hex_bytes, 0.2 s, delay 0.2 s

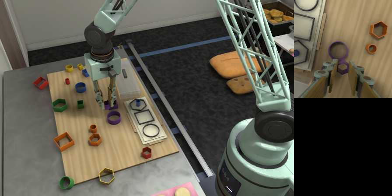R -167 820 848, -3 100 0, -89 -3 -45, 27. Base. Camera 925, 1 68 73, 100 -1 0

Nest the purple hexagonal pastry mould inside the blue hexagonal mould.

80A5AA80B7F77F385DE64800800800
